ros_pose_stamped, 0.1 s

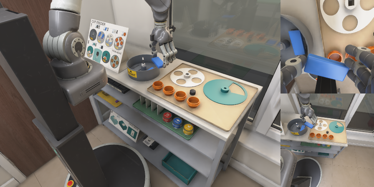R 506 -114 166, 0 0 -100, -22 -97 0, 82, tips 0 -56 176, 30 46 178, 0 48 178, -30 59 178. Base. Camera -212 -649 649, 54 56 -63, 66 -75 -9
pose: {position: {x: 0.5065, y: -0.1138, z: 0.1664}, orientation: {x: -0.994, y: 0.112, z: 0.000, w: 0.002}}
gripper: {position: 0.0815}
thumb: {thumb_x: 0.0000, thumb_y: -0.0565, thumb_z: 0.1757}
index: {index_x: 0.0303, index_y: 0.0456, index_z: 0.1778}
middle: {middle_x: 0.0000, middle_y: 0.0483, middle_z: 0.1783}
ring: {ring_x: -0.0303, ring_y: 0.0586, ring_z: 0.1778}
base: {forward: 0.0000, left: 0.0000, turn_left: 0.000}

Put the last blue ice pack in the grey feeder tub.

pose: {position: {x: 0.5149, y: -0.0655, z: 0.1699}, orientation: {x: -0.968, y: 0.249, z: 0.003, w: 0.000}}
gripper: {position: 0.0776}
thumb: {thumb_x: 0.0000, thumb_y: -0.0523, thumb_z: 0.1757}
index: {index_x: 0.0303, index_y: 0.0460, index_z: 0.1778}
middle: {middle_x: 0.0000, middle_y: 0.0487, middle_z: 0.1784}
ring: {ring_x: -0.0303, ring_y: 0.0493, ring_z: 0.1778}
base: {forward: 0.0001, left: 0.0000, turn_left: 0.000}
